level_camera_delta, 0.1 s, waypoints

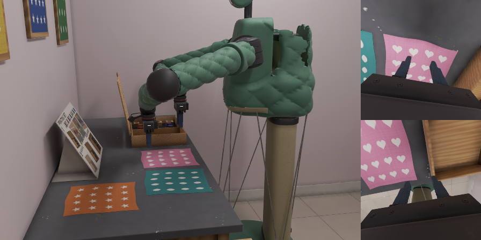R -8 501 1906, 0 100 1, -16 -1 99, 54. L -161 554 1730, 0 100 0, -16 0 99, 49. Base. Camera 635, 0 24 97, 100 1 0

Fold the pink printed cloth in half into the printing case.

R516536415499501499496 L500509500500500499497 B500500500
